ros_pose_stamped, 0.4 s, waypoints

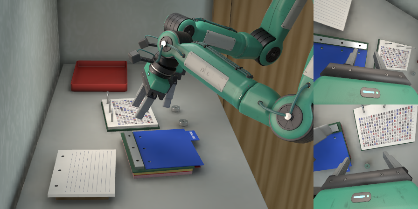R 539 -33 94, 20 8 -98, 22 -97 -3, 104. L 602 91 106, 45 -5 -89, 22 -96 17, 50. Base. Camera 509 1388 668, 3 -92 -39, -100 -4 3
right_pose: {position: {x: 0.5392, y: -0.0331, z: 0.0937}, orientation: {x: -0.988, y: -0.110, z: -0.103, w: 0.029}}
right_gripper: {position: 0.1040}
left_pose: {position: {x: 0.6018, y: 0.0908, z: 0.1057}, orientation: {x: 0.964, y: 0.128, z: 0.224, w: 0.057}}
left_gripper: {position: 0.0500}
base: {forward: 0.0000, left: 0.0000, turn_left: 0.000}

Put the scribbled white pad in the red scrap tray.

right_pose: {position: {x: 0.6412, y: -0.1552, z: 0.0846}, orientation: {x: -0.970, y: -0.102, z: -0.209, w: 0.065}}
left_pose: {position: {x: 0.6104, y: -0.0032, z: 0.0822}, orientation: {x: 0.963, y: 0.132, z: 0.224, w: 0.070}}
base: {forward: -0.0001, left: 0.0000, turn_left: 0.000}
